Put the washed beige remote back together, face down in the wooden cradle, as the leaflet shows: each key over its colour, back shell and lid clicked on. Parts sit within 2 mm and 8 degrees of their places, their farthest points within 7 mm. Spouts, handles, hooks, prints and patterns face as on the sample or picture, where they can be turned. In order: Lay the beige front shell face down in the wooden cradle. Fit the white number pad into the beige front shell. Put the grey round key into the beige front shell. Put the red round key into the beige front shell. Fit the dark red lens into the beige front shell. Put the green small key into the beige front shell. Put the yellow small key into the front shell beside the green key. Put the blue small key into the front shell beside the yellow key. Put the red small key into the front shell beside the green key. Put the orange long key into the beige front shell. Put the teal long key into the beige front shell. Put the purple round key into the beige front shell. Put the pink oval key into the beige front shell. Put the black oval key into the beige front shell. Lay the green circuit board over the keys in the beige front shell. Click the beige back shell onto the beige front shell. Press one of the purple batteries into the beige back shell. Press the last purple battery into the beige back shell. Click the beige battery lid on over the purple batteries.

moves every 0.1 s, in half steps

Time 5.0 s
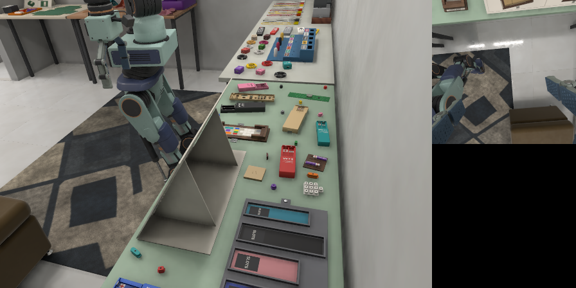C535 R423588472500600500489500401138e444471543

R500500500500500500460
R503500503500500500460
R508500507500500500460
R522500517500500500460
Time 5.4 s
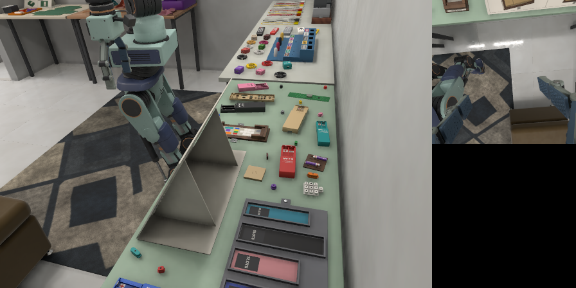C535 R424588473500600500489500401112e444470543

R543500530500502500460
R565500544500502500465
R580500557500502500500
R588500564500502500500
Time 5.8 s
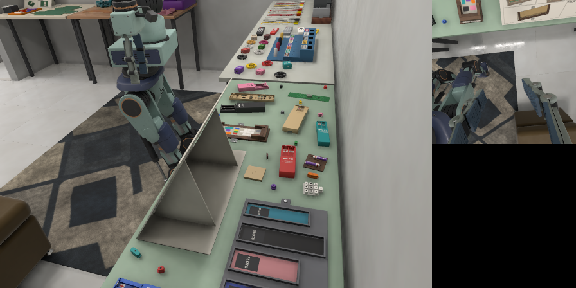C535 R439588483500600500487500401070e444467553

R594498566500504500500
R595500568
R594500566501502498500
R592500568501504498500
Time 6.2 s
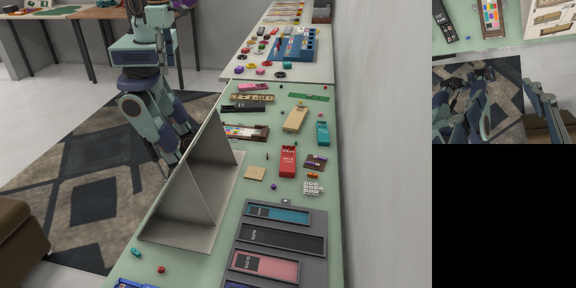C535 R457588496499600499486499401070e441464563

R595500568
R595500568501504498500
R594500566
R594502569
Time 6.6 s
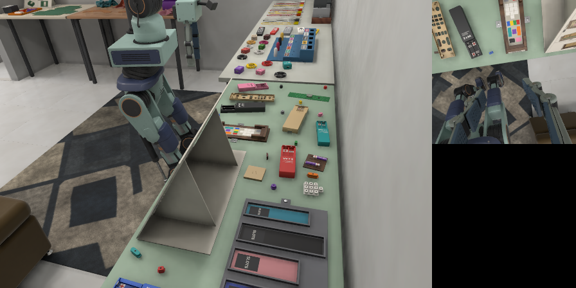C535 R480588512499600499483499401070e440463568

R595508568501504498500
R595522568
R595538568503504500500
R594552566
